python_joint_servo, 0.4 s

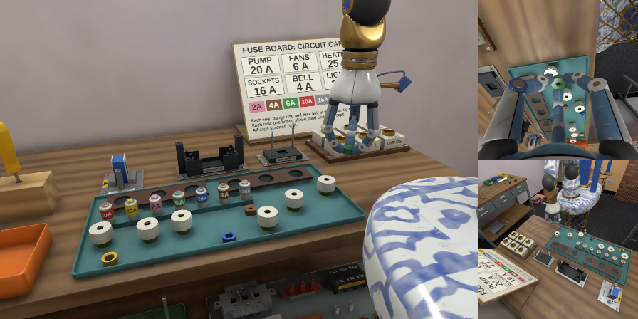R joints -13 18 -7 130 5 32 -138, 398 43 123, 0 1 -100, -78 63 1, 18, tips 0 -16 146, 16 8 146, -14 9 146. Torso joints 580. Base. Camera -110 384 371, 88 -21 -43, -24 -97 -4
arm.servo_j([-0.225, 0.316, -0.114, 2.268, 0.079, 0.563, -2.412])
arm.gripper.move(0.018)
arm.move_thumb(0.000, -0.016, 0.146)
arm.move_index(0.016, 0.008, 0.146)
arm.move_middle(-0.014, 0.009, 0.146)
torso.move(0.580)
base.move(0.000, 0.000, 0.000)

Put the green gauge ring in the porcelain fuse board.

arm.servo_j([-0.106, 0.481, -0.170, 1.958, 0.128, 0.715, -2.508])
arm.gripper.move(0.003)
arm.move_thumb(0.000, -0.005, 0.141)
arm.move_index(0.001, 0.001, 0.139)
arm.move_middle(0.000, 0.000, 0.138)
torso.move(0.579)
